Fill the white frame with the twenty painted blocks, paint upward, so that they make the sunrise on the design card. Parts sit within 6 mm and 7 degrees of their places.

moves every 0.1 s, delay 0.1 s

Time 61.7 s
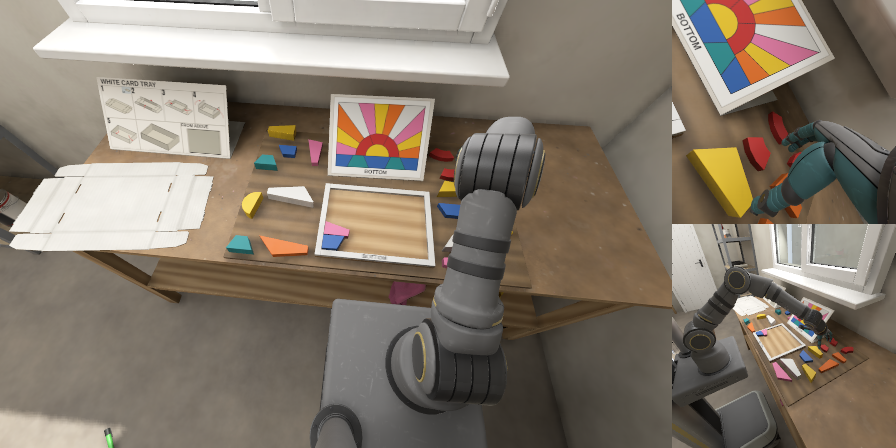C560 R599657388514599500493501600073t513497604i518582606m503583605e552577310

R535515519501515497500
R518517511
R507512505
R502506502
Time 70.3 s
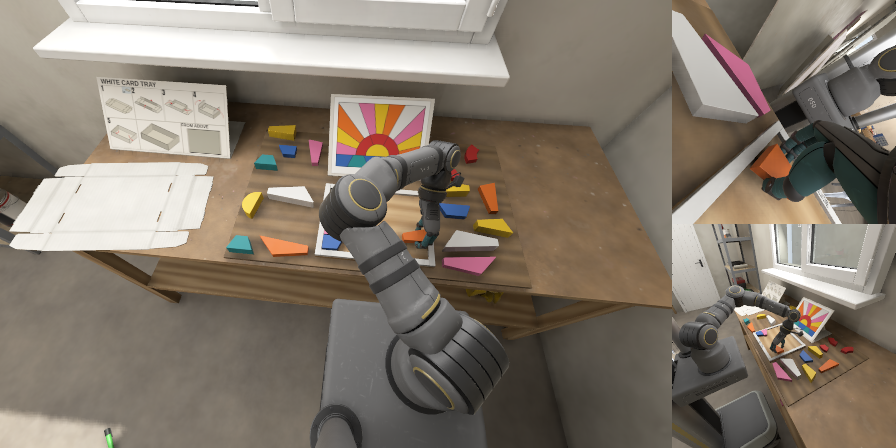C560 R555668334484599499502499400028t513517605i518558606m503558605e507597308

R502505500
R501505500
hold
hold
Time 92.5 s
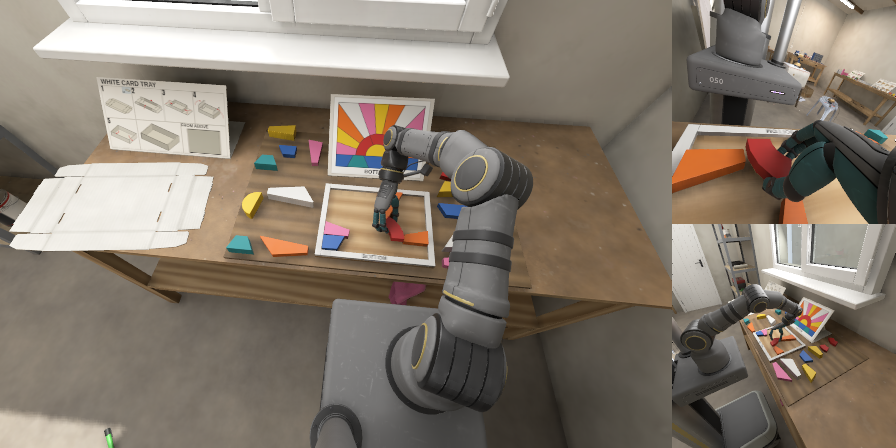C560 R536666342528589465432493427030t513517604i517560606m503559605e558588315

R501506501
R501506500
R501506500
R501505500
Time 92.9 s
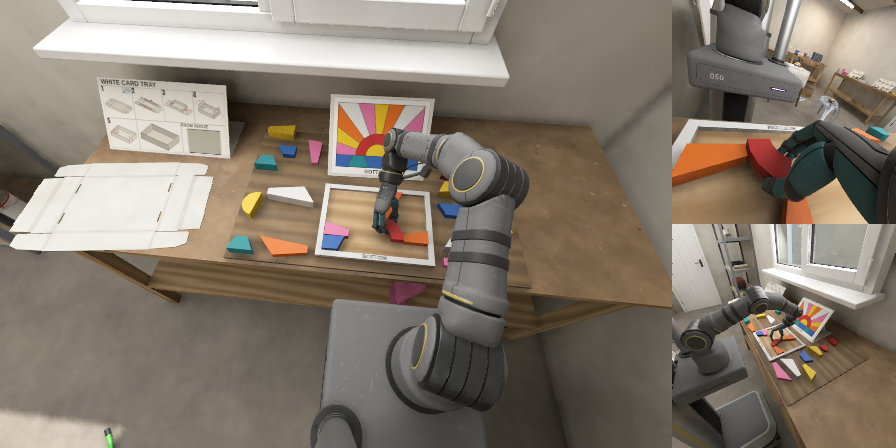C560 R536668342528589465432493427030t513517604i517560606m503559605e558590315

R500505500
R500504500
hold
hold
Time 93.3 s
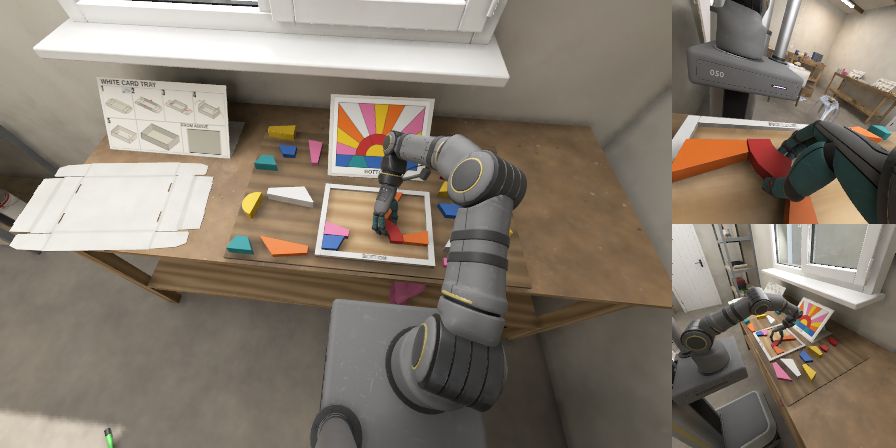C560 R536670342528589465432493427030t513517604i517560606m503559605e558591316

hold
Rt500507499i500494499m500498500
Rt500502500i500499500m500499500
Rt500499500i500501500m500501500
Rt500499500i500502500m500502500
Rt500498500i500502500m500503500
Rt500498500i500503500m500503500
Rt500496500i500503500m500504500
Rt500498500i500503500
Ri500503500
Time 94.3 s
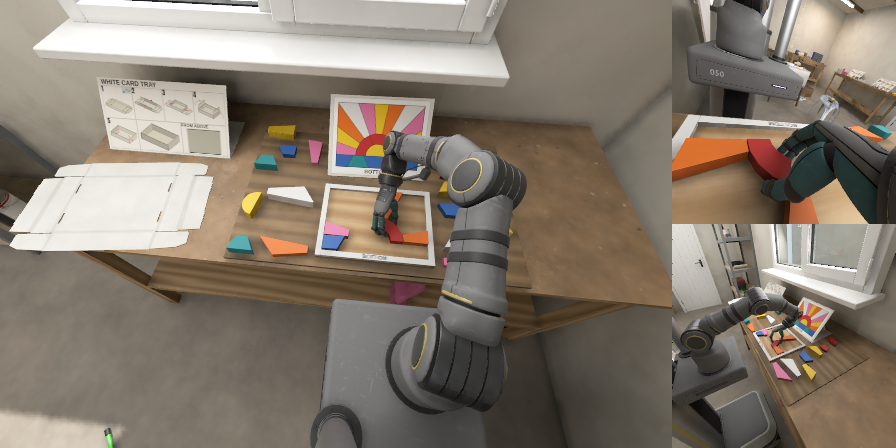C560 R536670342528589465432493427040t512513605i518566606m503565605e558591316

Ri500501500m500501500
R501497500
R500489500
R502478501500502500500
R507468506501509501500
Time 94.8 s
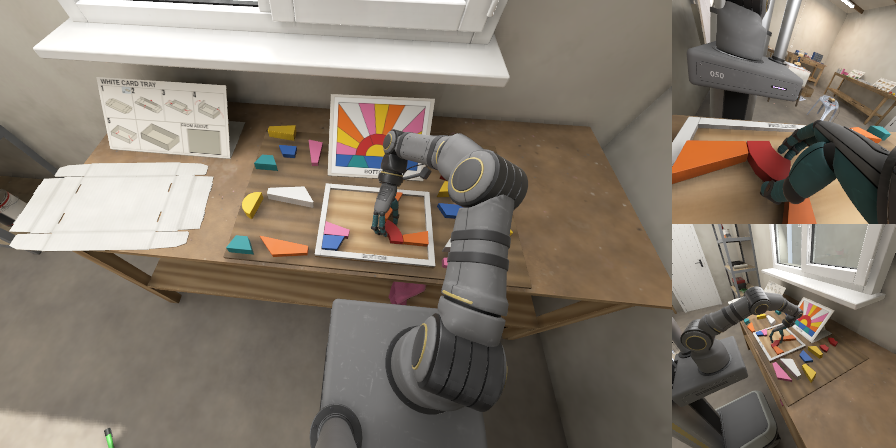C560 R536667342528589465432493427040t512513605i518566606m503565605e558589315

R515466513503518502500
R525474521505530503500
R532485527507539503500
R536493530507544503500
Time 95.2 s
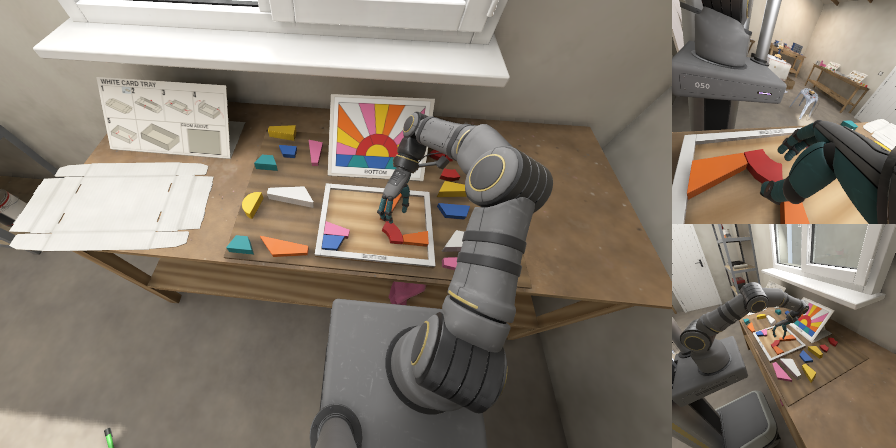C560 R542658348515592463414494450040t512513605i518566606m503565605e565585311

R536497531508546502500
R536499531509546500500
R536500530509546499500
R536500530509546498500
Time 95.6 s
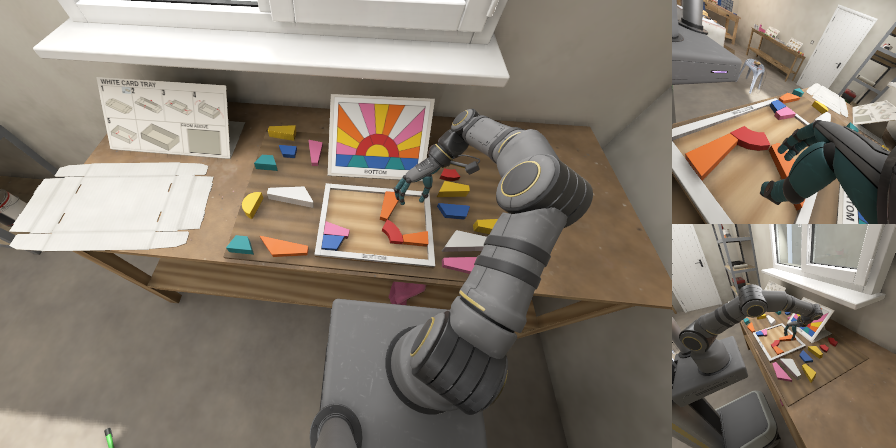C560 R553657359495595470400496501040t512513605i518566606m503565605e574583305

R535499530508546497500
R535499530508546496500
R535499530507546495500
R534500530507546494500
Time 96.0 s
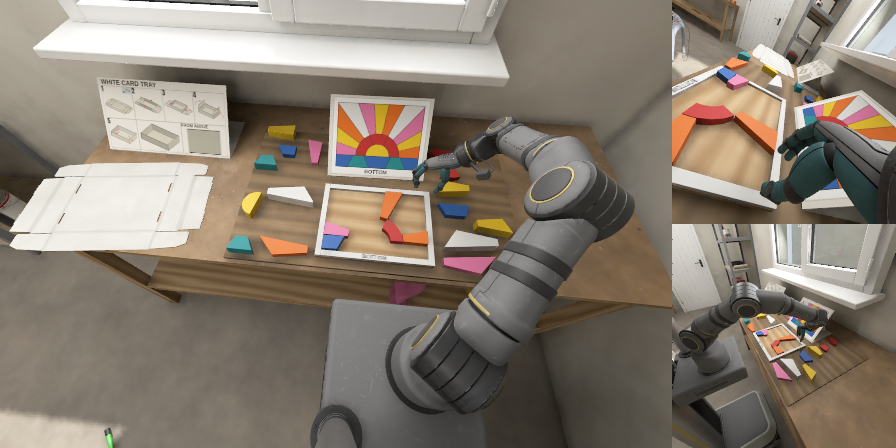C560 R565657370486598484415497552040t512513605i518566606m503565605e579578298

R533500530506546493500
R533500531505546492500
R533500531504546491500
R532501531502546491500
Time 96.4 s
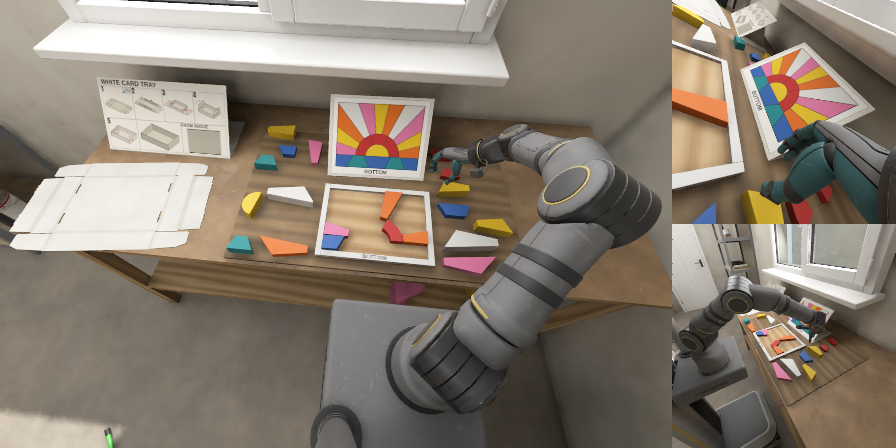C560 R576657381489599496454499589040t512513605i518566606m503565605e577573296

R530503529501544491500
R526507527501539492500
R521511522501531493500
R513514515501520495500
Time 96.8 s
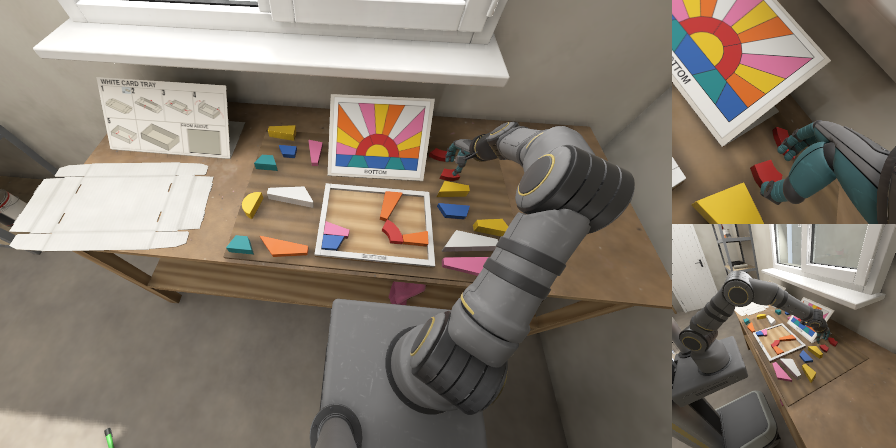C560 R586659391497600500500500600040t512513605i518566606m503565605e568573301

R506515508500511496500
hold
hold
hold
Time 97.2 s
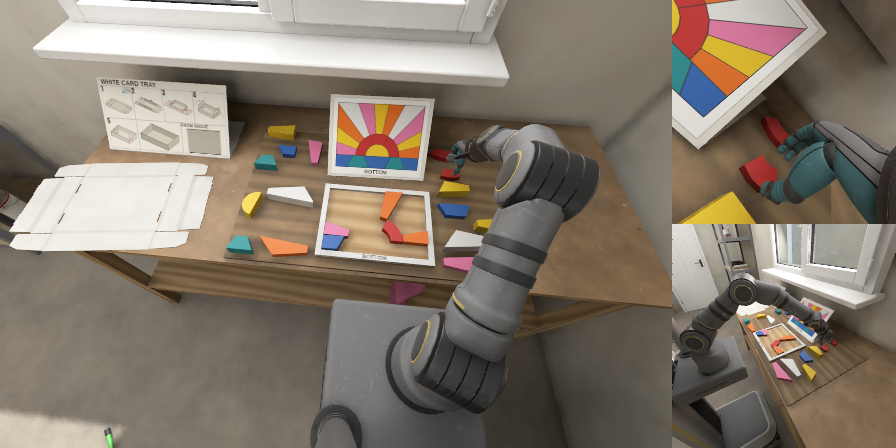C560 R588663393500600500510500600040t512513605i518566606m503565605e565574304

hold
hold
R500500500
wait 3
R500505500m500501500
R500511500
R500517500
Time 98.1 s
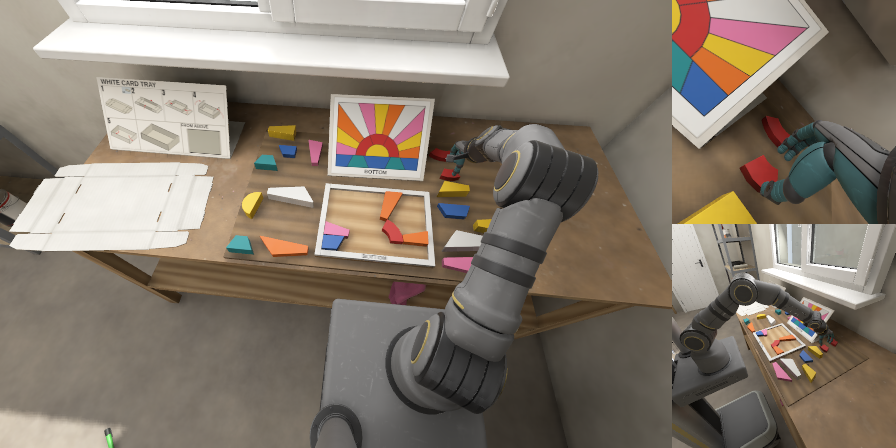C560 R588665393500600500509500600040t512513605i518566606m503566605e566575304

R501520500
R501518500
R500514500
R500508500
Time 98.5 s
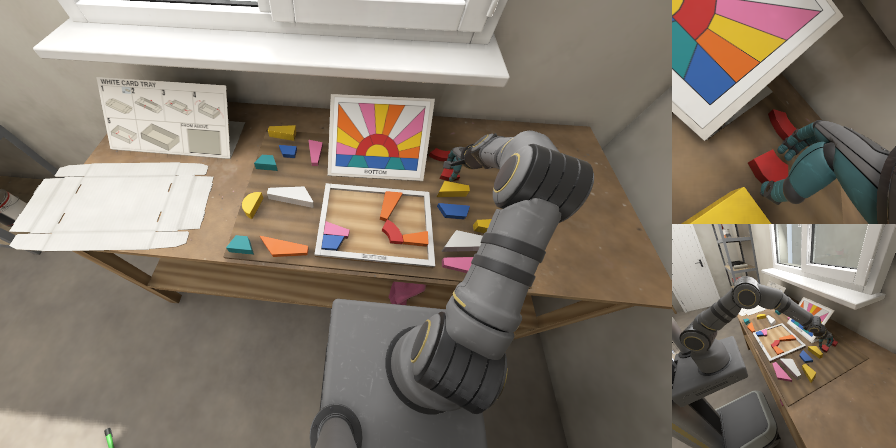C560 R588670393500600500509500600041t512513605i518566606m503566605e568578306

hold
hold
hold
Rt500503500i500496500m500497500
Rt500505500i500494500m500495500
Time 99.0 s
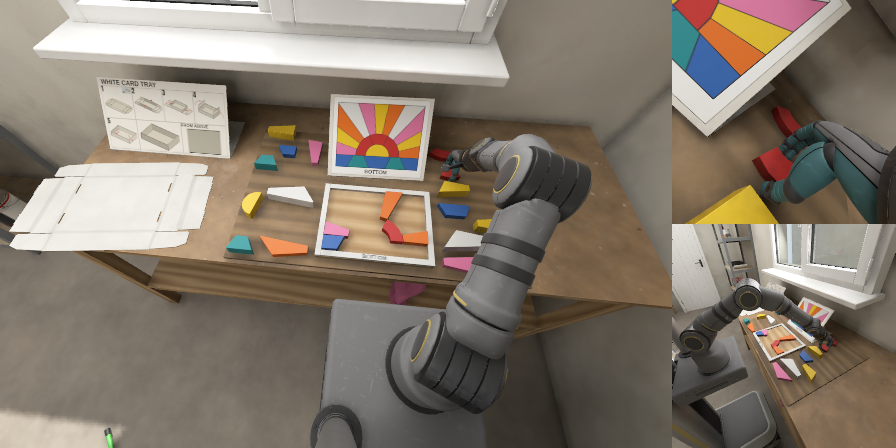C560 R588672393500600500509500600040t512513605i518566606m503566605e568579306

Ri500494500
Rt500505500i500493500m500495500
Rt500505500i500493500m500495500
Rt500499500i500498499
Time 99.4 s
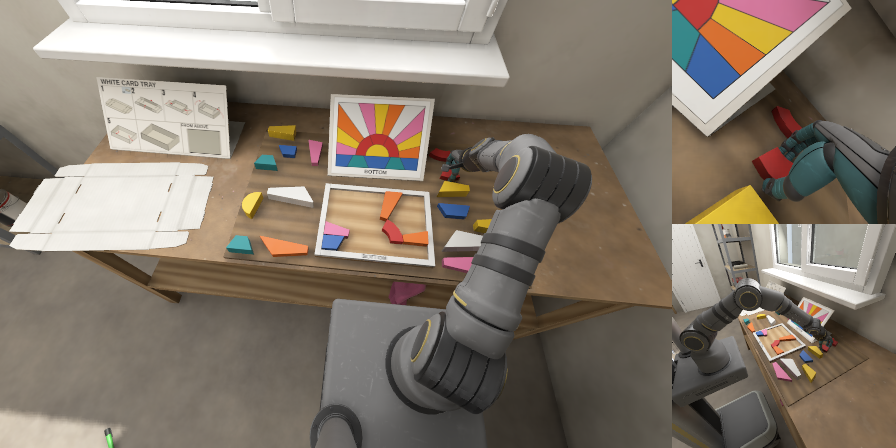C560 R588672393500600500509500600030t512516605i518559606m503561605e568579306

Rt501504499i500496499m501500500
Rt501509498i500494498m500500499
R500499500t501514497i500493498m500499499
R500490500
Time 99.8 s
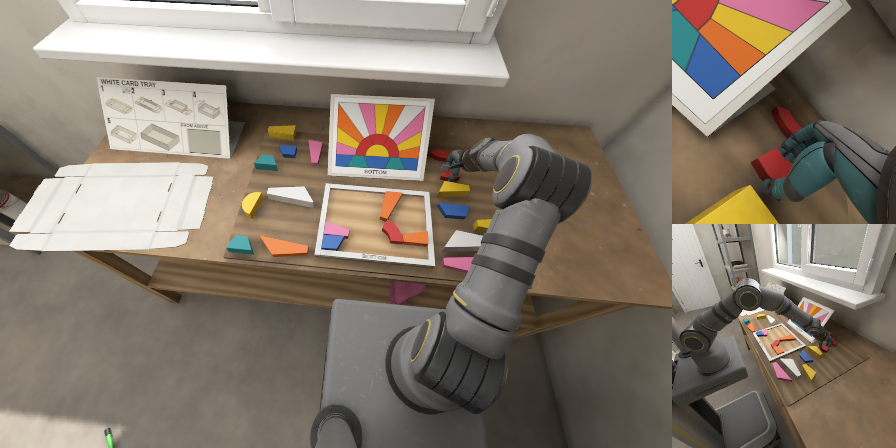C560 R588672393500600500509500600030t512517604i518558606m503561605e568579306

R500479499500499500500i500492498m500496499
R497465497500494500500
R491459493500487500500
R483466487499474500500
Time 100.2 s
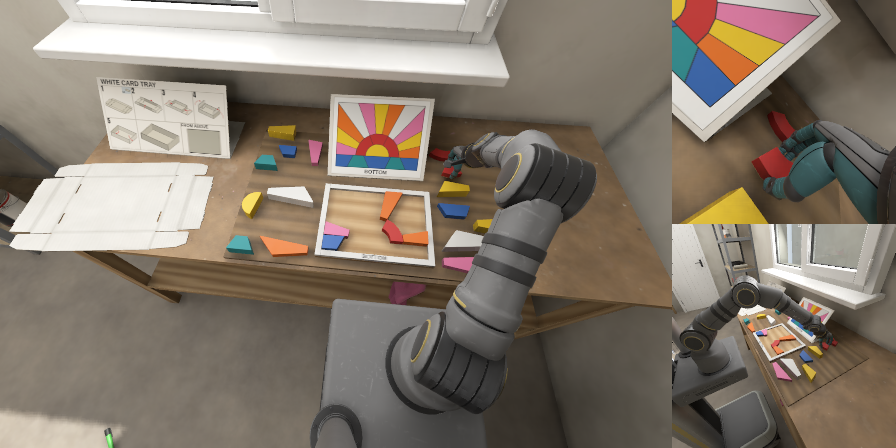C560 R587664392500600500506500600029t512518604i518558605m503560605e567574302

R475479481499463500500
R470490477500455500500
R468496476500452501500
R467498476500451501500e516507494
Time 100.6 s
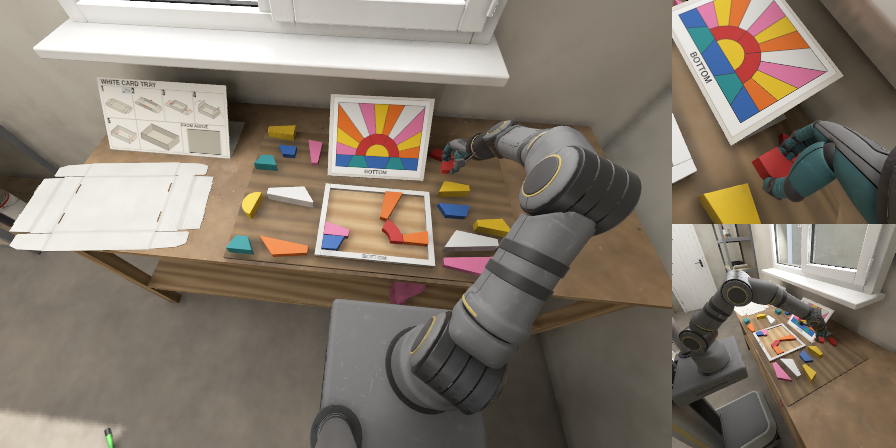C560 R579657386501600500465501594029t512518604i518558605m503560605e574571296

R467499476500451501500
R467500476500451501500
R467500475499452501500
R468500475499452501500
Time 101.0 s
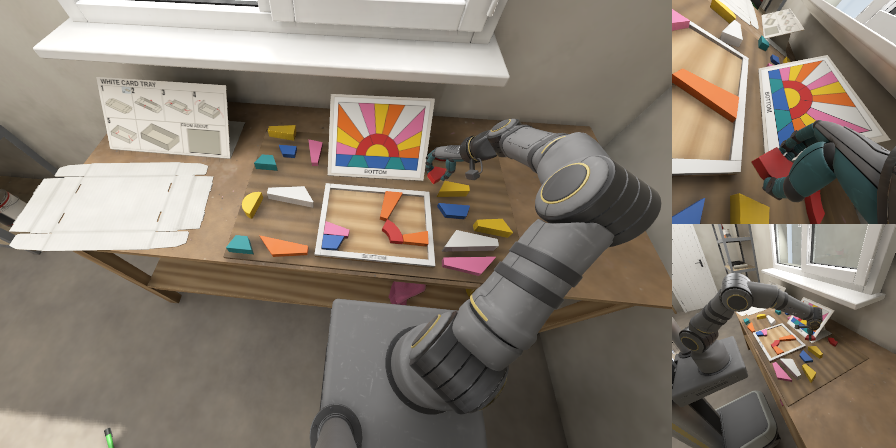C560 R568656377501600501420500559029t512518604i518558605m503560605e577574296

R468500476499452501500
R468501476500451501500
R467501476500451500500
R467500475499451500500
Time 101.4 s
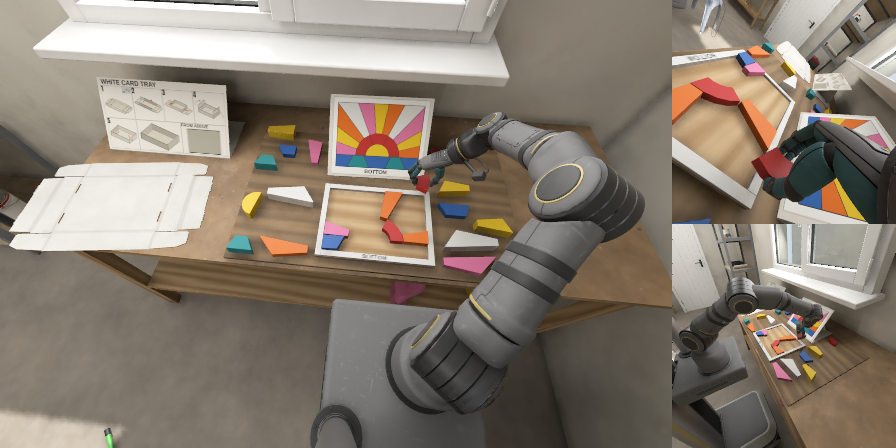C560 R557657369500600501400500507029t512518604i518558605m503560605e576577300

R467500475499451500500
R467500476499452500500
R467500476499452500500t502511498
R467500475499452500500
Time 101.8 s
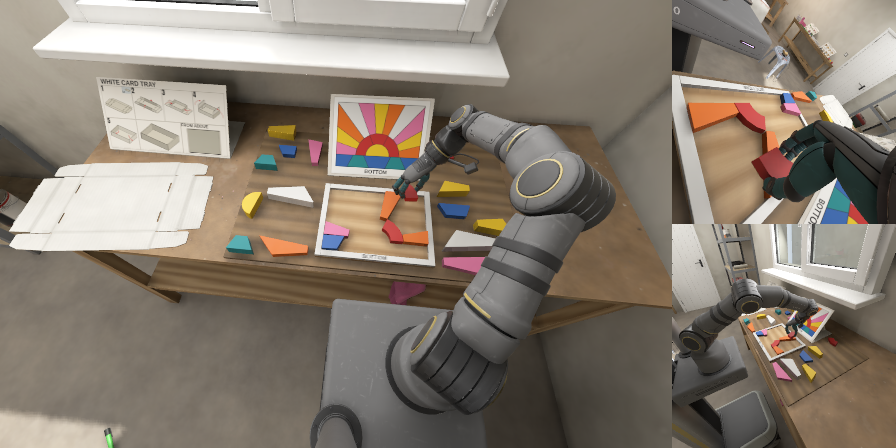C560 R546657361500600501412501452029t512518604i518558605m503560605e571579304

R467500475499452500500
R468501476499452500500
R469502477500454500500
R472507479500458500500
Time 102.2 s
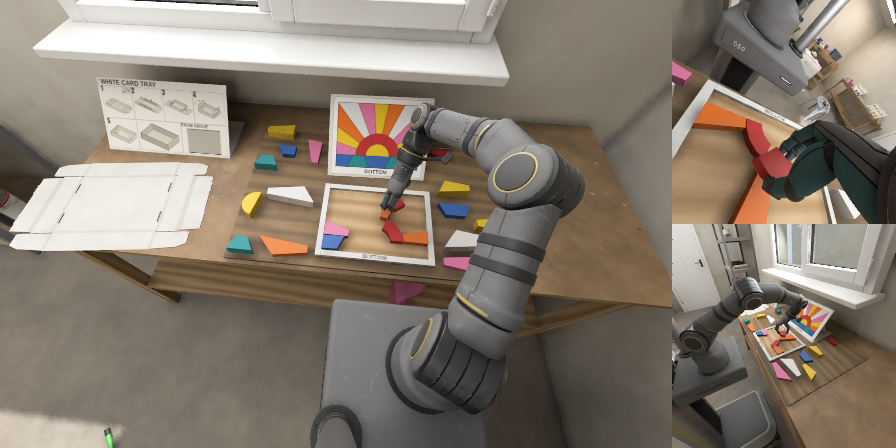C560 R535657352500600500452500412029t513517604i518558605m503560605e564579308

R476512482500465500500
R484516488500477500500
R491517493500488500500
R497512498500495500500
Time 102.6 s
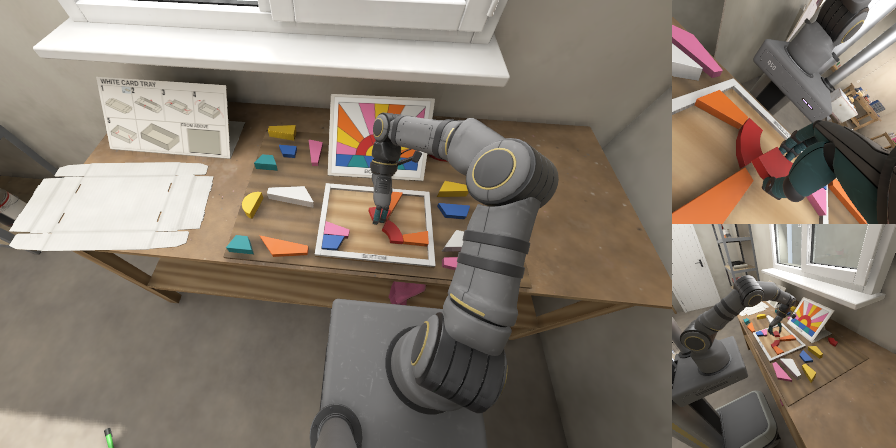C560 R528661346500600500488500401029t513517604i518558605m503560605e559580310

R500506499
hold
hold
hold
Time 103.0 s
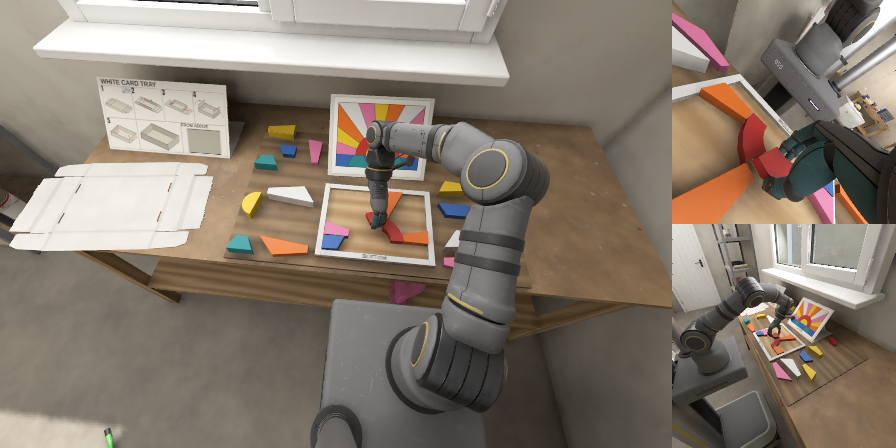C560 R527663346500600500491500400029t513517604i518558605m503560605e559580311

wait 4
R500501500
R500502500500501500500
R500504500
R500505500
R501505500
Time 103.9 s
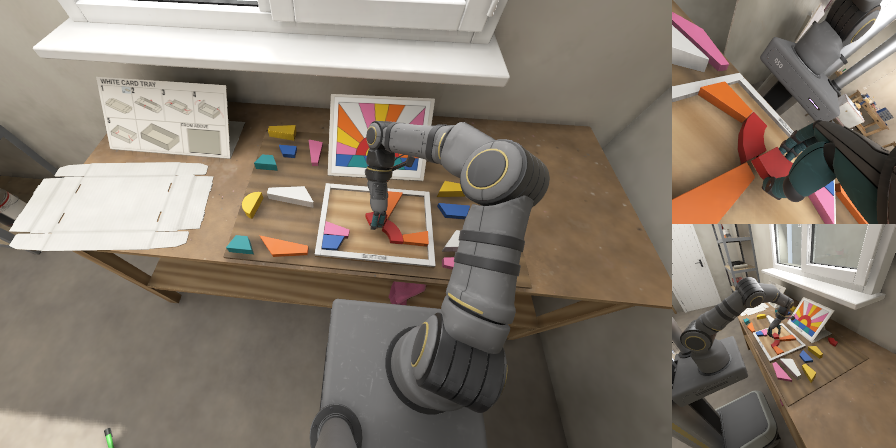C560 R527664346500600500490500401029t513517604i518558605m503560605e559581311

R502505500
R502505500
R502506501
R501506501
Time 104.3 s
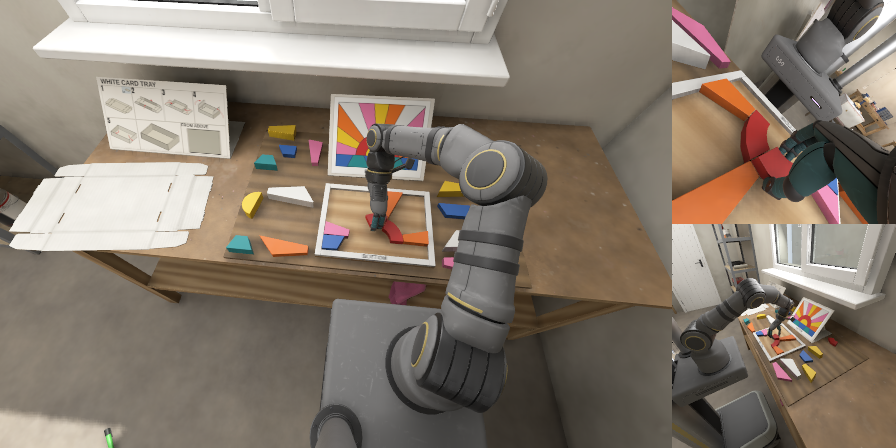C560 R527666346500600500490500401029t513517604i518558605m503560605e559582312

R501506501
R501505500501500500500
R501505500
hold
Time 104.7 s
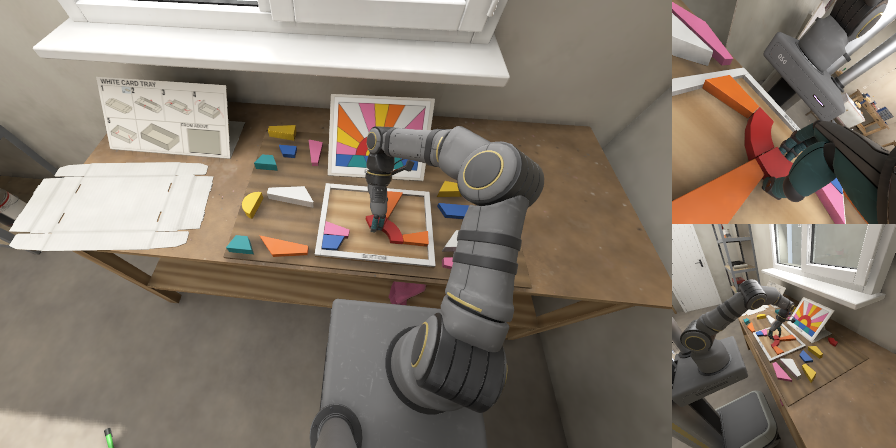C560 R528668346500600501490501401029t513517604i518558605m503560605e559583312

hold
R500500500
hold
R500500500t500511498
hold
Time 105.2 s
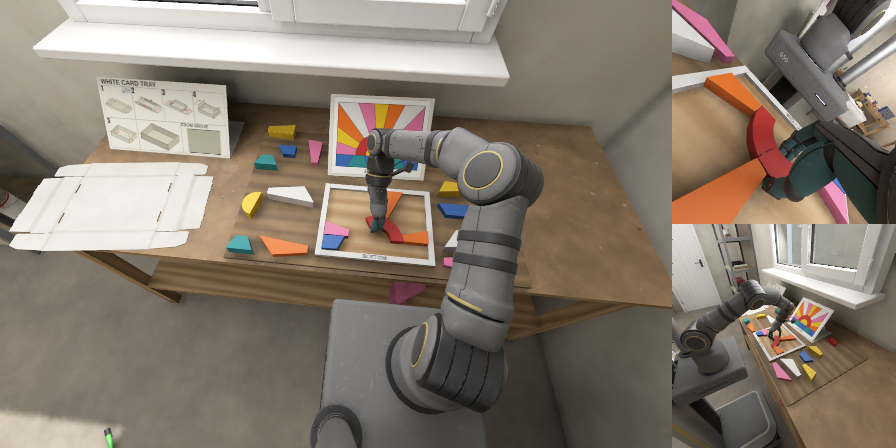C560 R528669346500600501490501401029t513517604i518558605m503560605e559583312

hold
Rt500506499i500496499m500498499
Rt501500500i500500501m500499500
Rt500499500i500501500m500501500
Rt500498500i500502500m500502500
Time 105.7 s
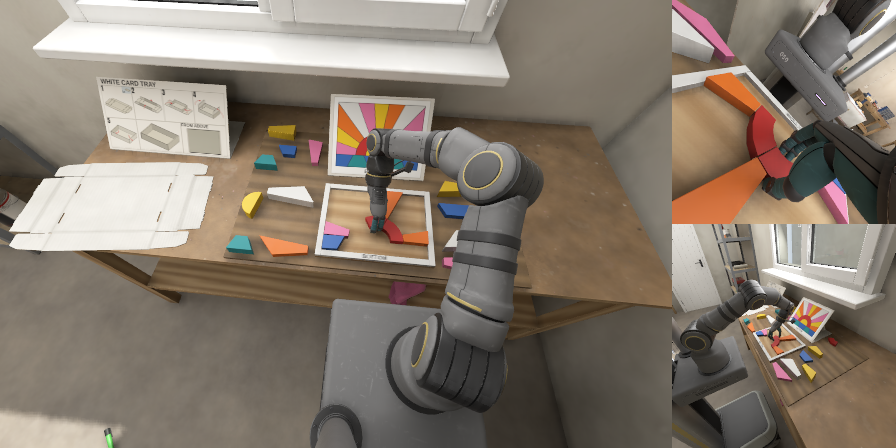C560 R528669346500600501490501401031t513516604i518559606m503560605e559583312

Rt500498500i500502499m500503500
Rt500497500i500503500m500503500
Ri500504500m500503500
Rt500499500i500504500
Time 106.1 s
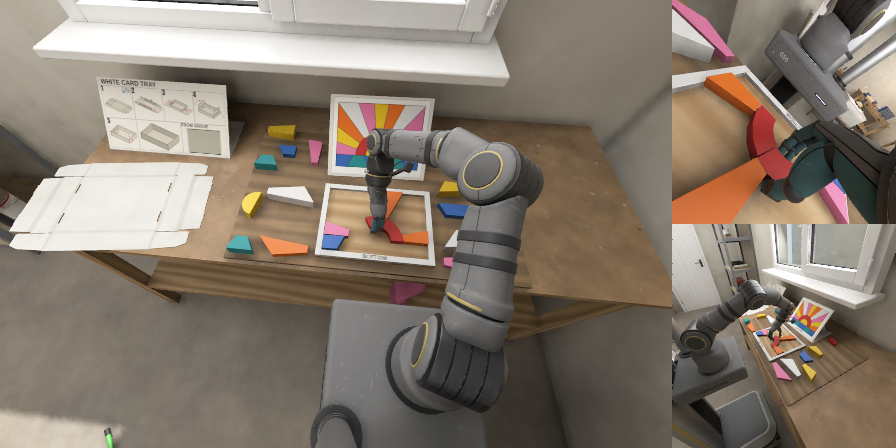C560 R528669346500600501490501401036t513514604i518562605m503563605e559583312

hold
hold
R501494500
R501483500
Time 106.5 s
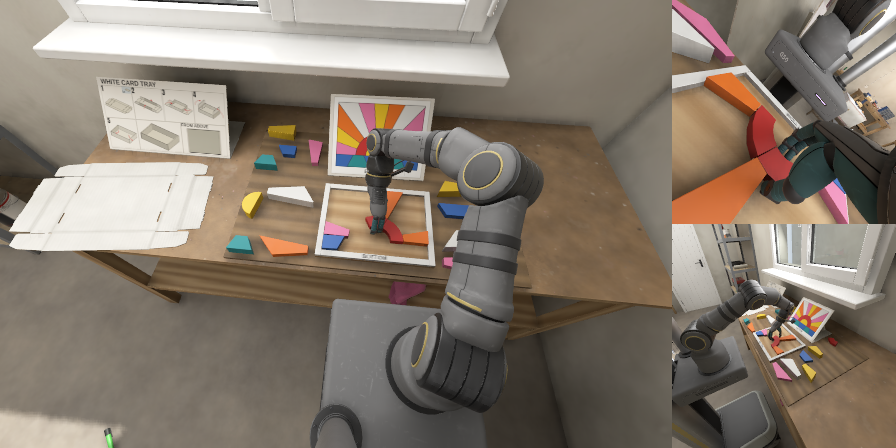C560 R528669346500600501490501401039t513513604i518565605m503565605e559583312

R505473503500505500500
R511466509500516500500
R520469517500528500500
R528479524500539500500
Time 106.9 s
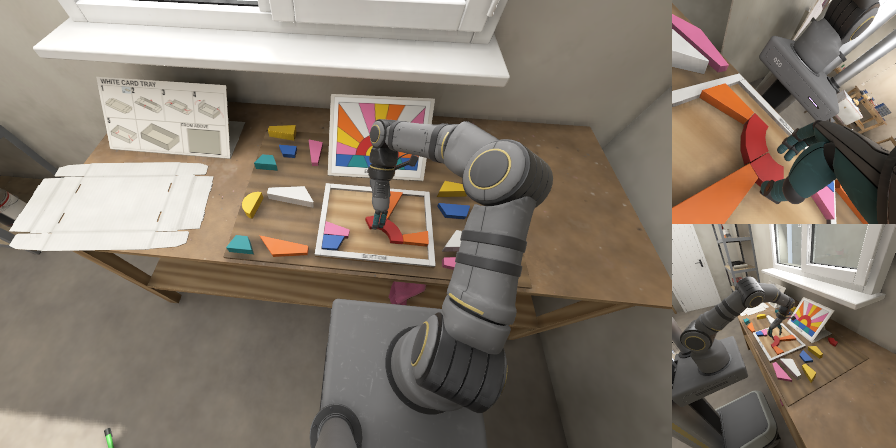C560 R530660348500600501480501402039t513513604i518565605m503565605e561579309

R533490528499546500500
R536496530499550500500
R536498530500550500500
R537498529500550500500
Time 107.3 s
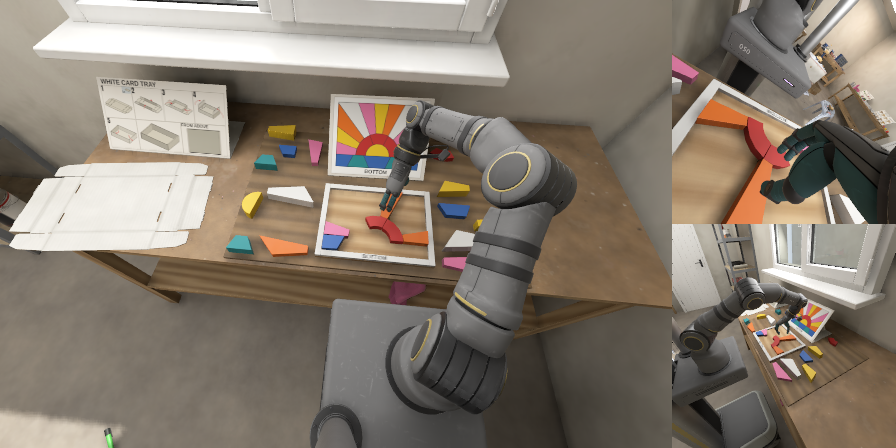C560 R540656357501600500433501426039t513513604i518565605m503565605e568580307

R538498528501550501500
R539497527500550501500
R539497527501551500500
R539497526500550500500
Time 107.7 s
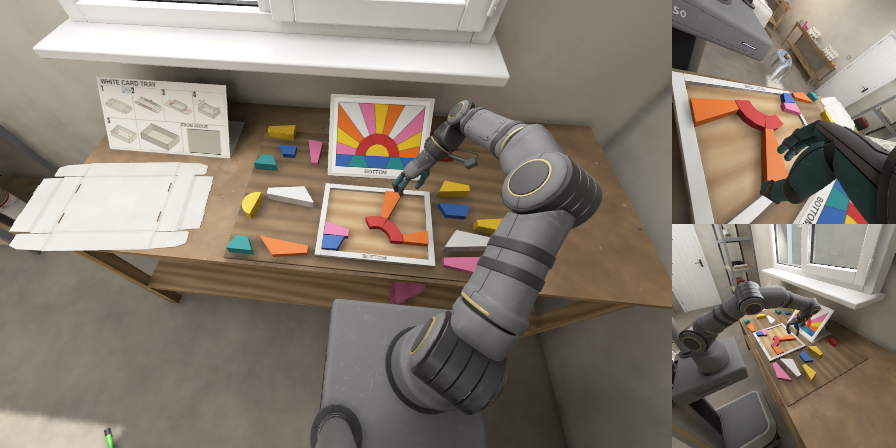C560 R554656368501600499401501484039t513513604i518565605m503565605e575580303

R539498526501550500500
R539498526501550500500
R538498528501550500500
R535498530501550500500
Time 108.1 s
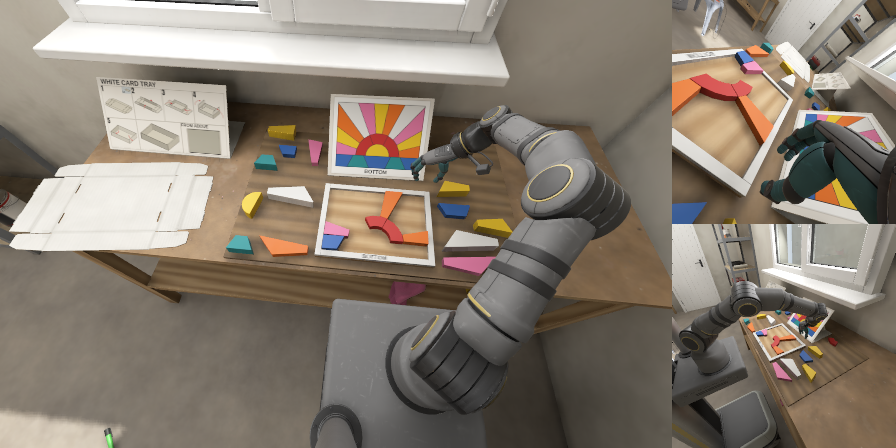C560 R567655378500600499409501542039t513513604i518565605m503565605e578578299

R532500532500550500500
R528500535501551500500
R524501538501551500500
R521502542501550499500
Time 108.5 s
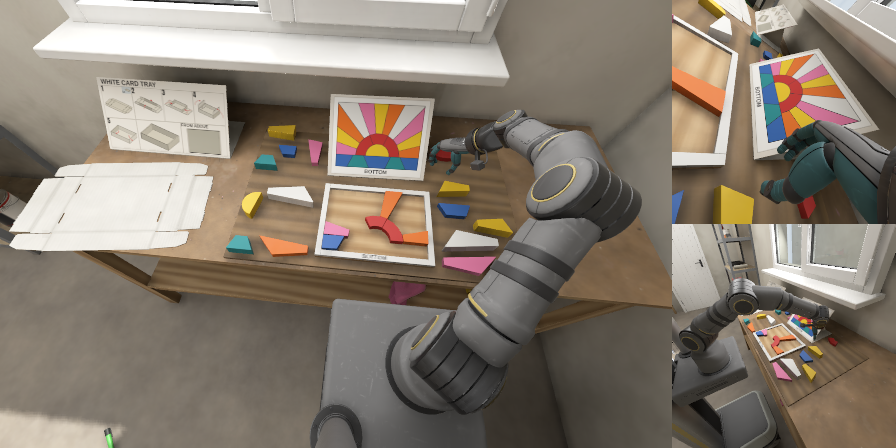C560 R577655388499600499442501582039t513513604i518565605m503565605e575576300

R518503544500550499500
R515505547500550499500
R512507545501547499500
R510510542502542498500
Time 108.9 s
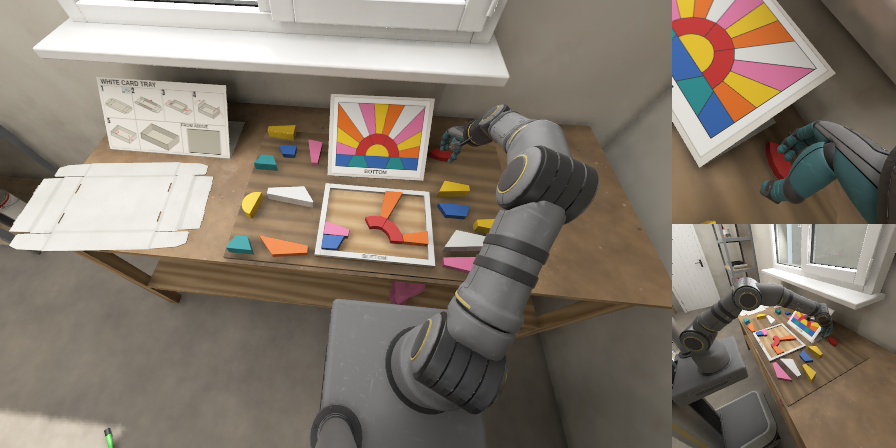C560 R583657402498600498498502600039t513513604i518565605m503565605e563581310

R506513532502532498500
R502516521501520498500
R500515511
R499510504500503499500
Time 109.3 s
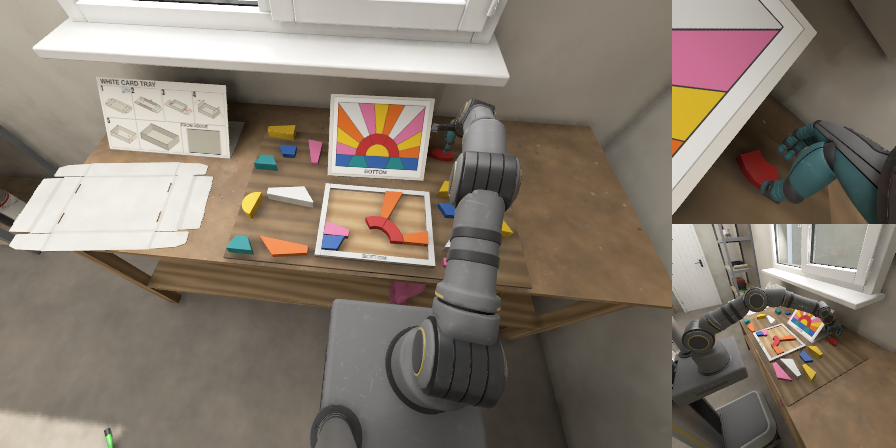C560 R586661412499600500533500594039t513513604i518565605m503565605e555591317

R499504501500501499500
hold
hold
hold
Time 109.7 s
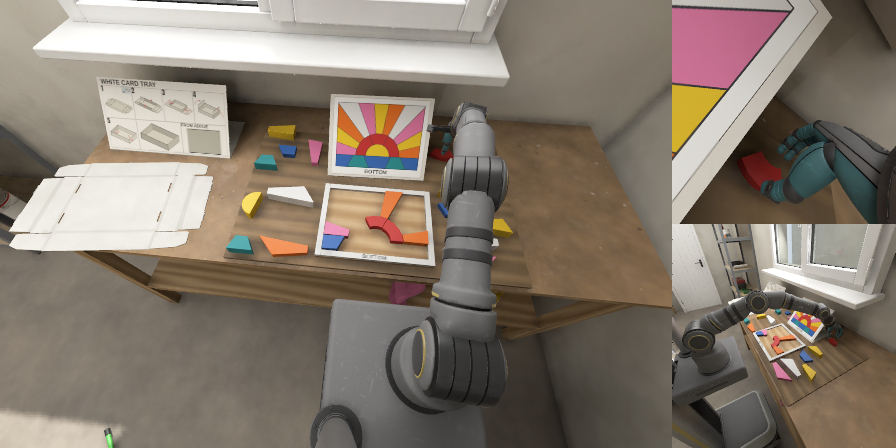C560 R585663413500600500535500594039t513513604i518565605m503565605e554592317

hold
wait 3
R501505500t500497500i499503500m500504500
R501511500
R501517500
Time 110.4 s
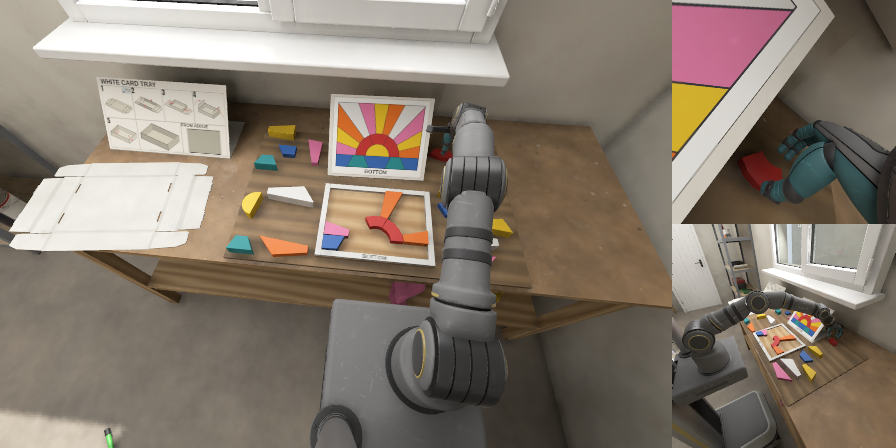C560 R585664413500600500535500594043t513512604i518567605m503568605e554593317

R500520500
R500518499
R500515499
hold
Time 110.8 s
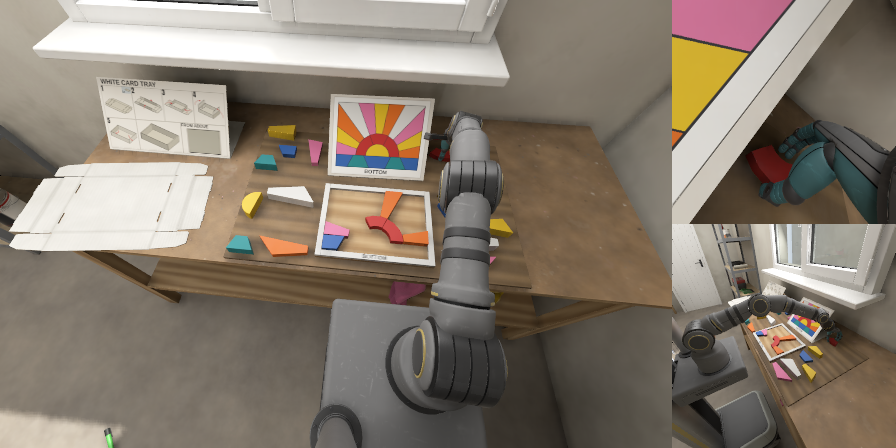C560 R585670413500600500535500594045t513511604i517568605m503569605e555596318

hold
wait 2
Rt500506500i500495500m500495500
hold
hold
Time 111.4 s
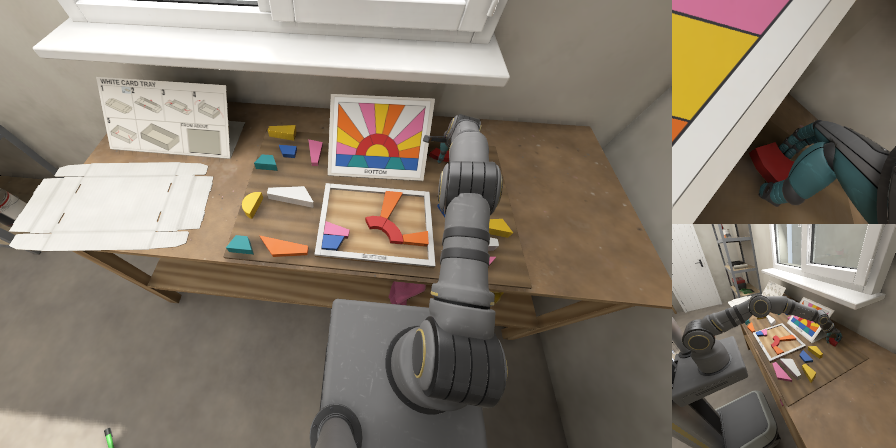C560 R585671413500600500535500594041t513513604i517566605m503567605e555596318

Rt500504500i500495500m500495500
Rt500504500i500495500m500495500
Rt500504500i500495500
Rt500499500i500499500m501500500
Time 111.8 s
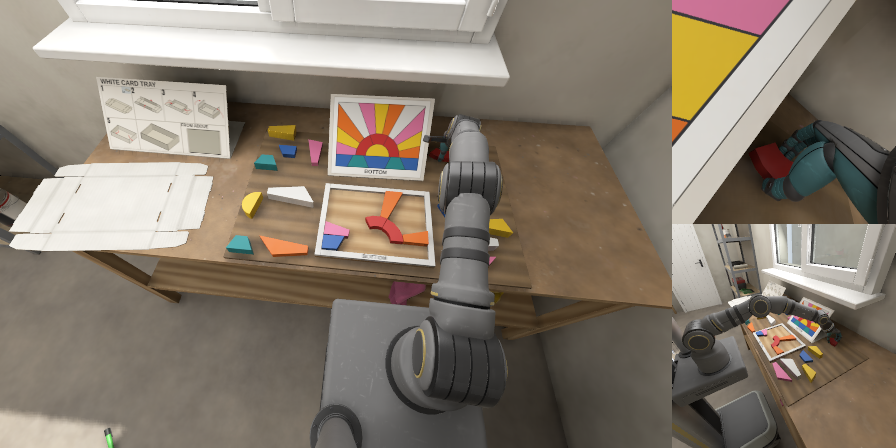C560 R585671413500600500535500594032t513517605i517561605m503562605e555596318

Rt500504499i500498499m500500499
Rt500509498i500495499m500498499
Rt501512497i500494498m500497499
R500495500t501510498i500494499
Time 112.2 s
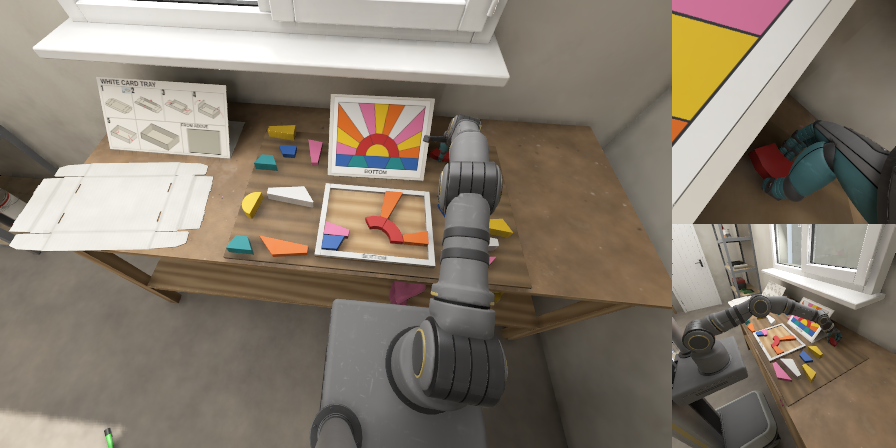C560 R585671413500600500535500594030t513518604i517560605m504562605e555596318

R501486500t501510498i500493498m500496499
R500473496500502500500i500493499
R500460489500506500500
R496459473500514500500
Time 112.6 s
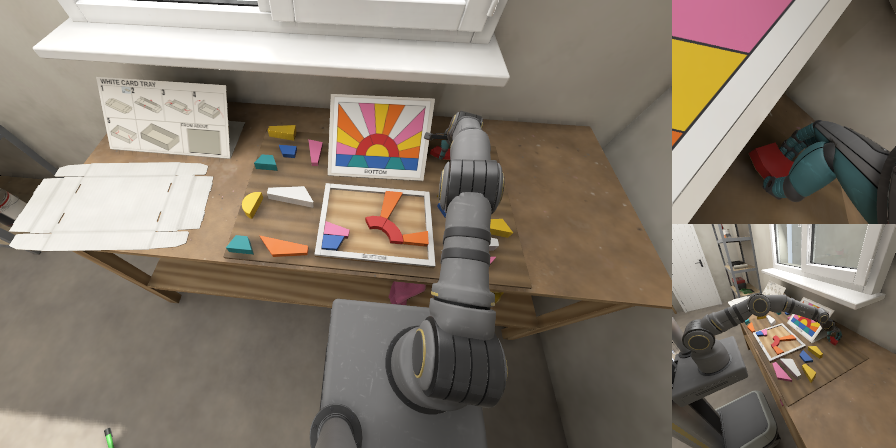C560 R585666413500600500536500593030t513518604i517560605m504562605e553591317

R493469452499526500500
R487482434499536500500
R479490426499542500500
R468494429500544500500
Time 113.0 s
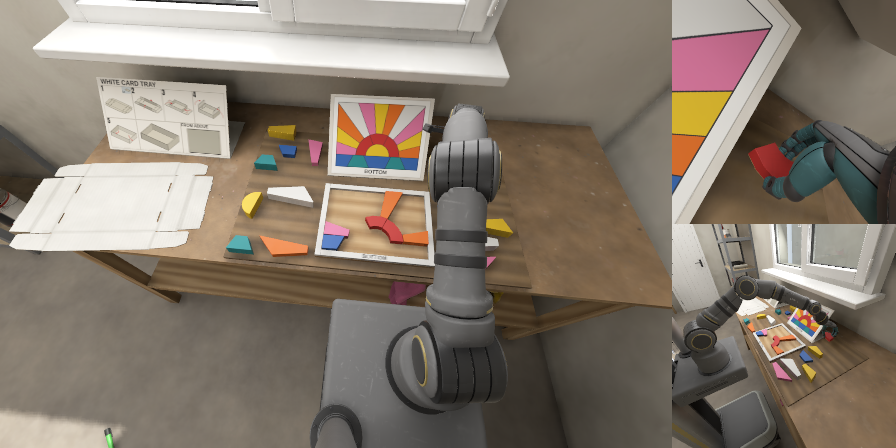C560 R582657397500600500562501578029t513518604i517560605m504562605e535575309

R455496436500544500500e415501470
R444497446500542499500e420512469
R436498455499540499500e430519469
R431499460499538499500
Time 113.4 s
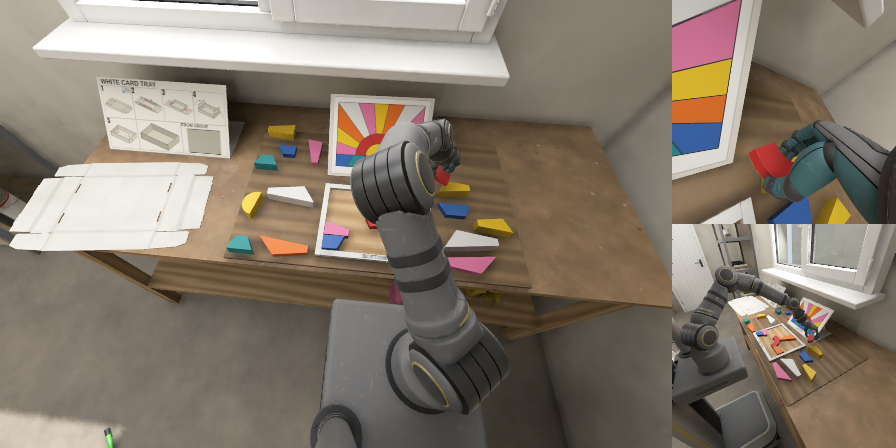C560 R567656375499600501592501539029t513518604i517560605m504562605e509576298

R429500462499538499500
R430501460499539499500
R431501458499540499500
R433502455499542500500
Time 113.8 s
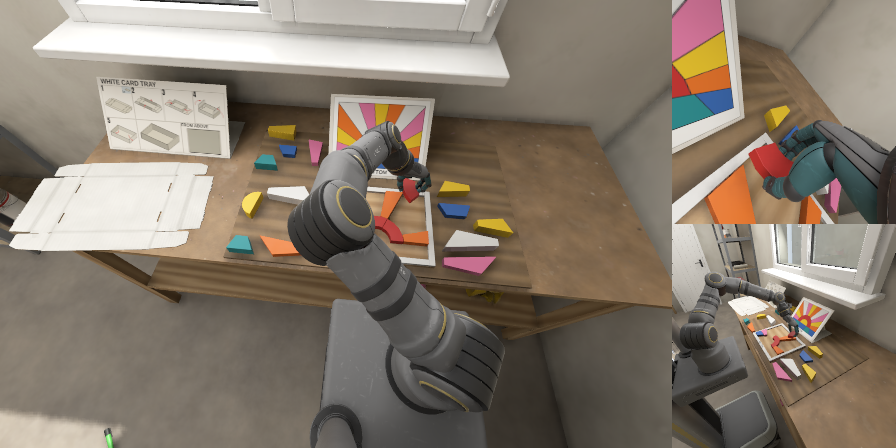C560 R544656362499600501600501495029t513518604i517560605m504562605e495582288

R435503453499543500500
R442507455499541500500
R451512461498535500500
R465517471498526500500
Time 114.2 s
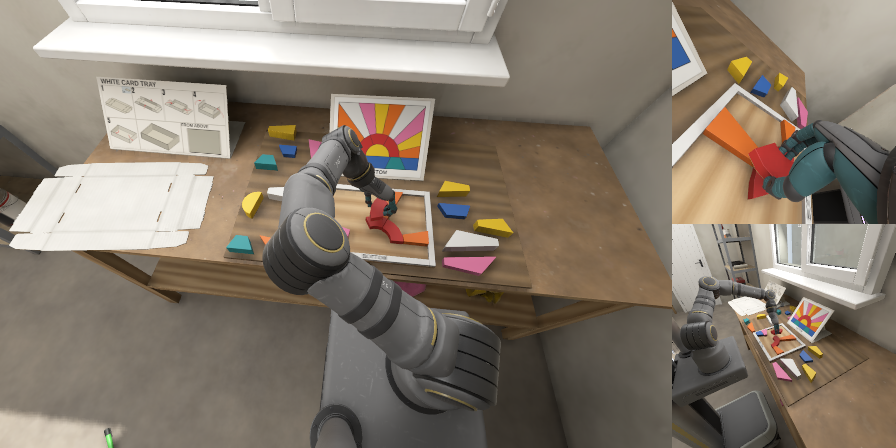C560 R523657346500600502586501449029t513518604i517560605m504562605e490585282

R480518483499515501500
R492516492499507501500
hold
hold
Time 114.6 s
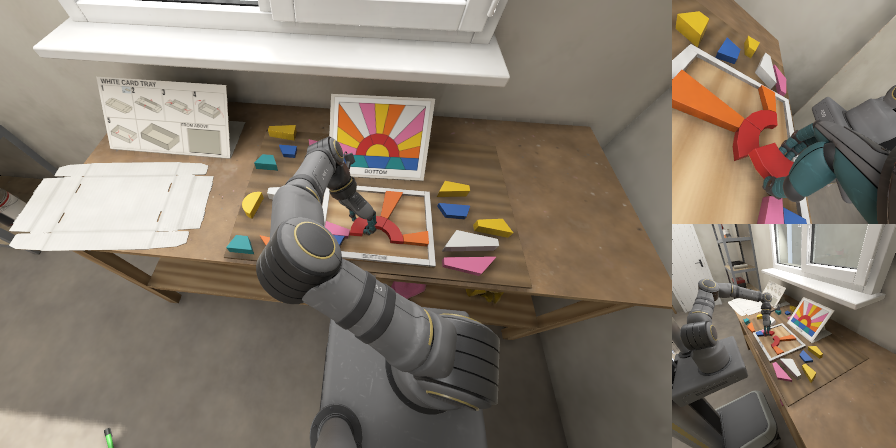C560 R516663340500600501576500435029t513518604i517560605m504562605e489588282

hold
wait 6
R501501500
R500503500
R500504501
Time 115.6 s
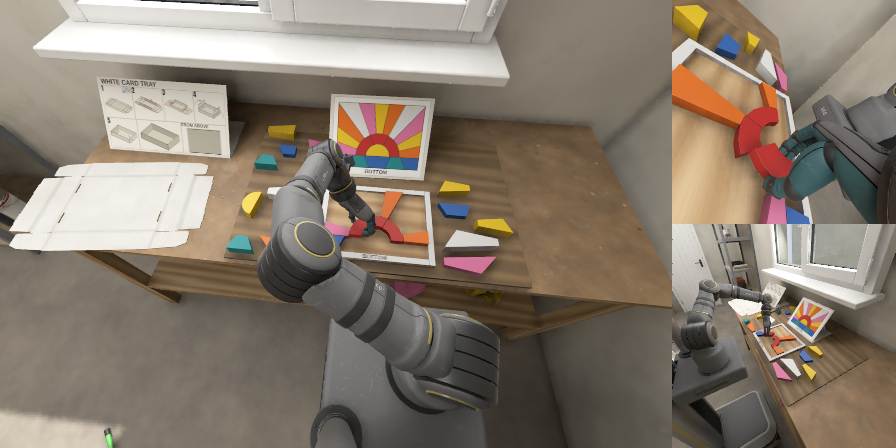C560 R516664340500600500576500435029t513518604i517560605m504562605e489588283

R500505501
R501505502
R501505503
R501504504
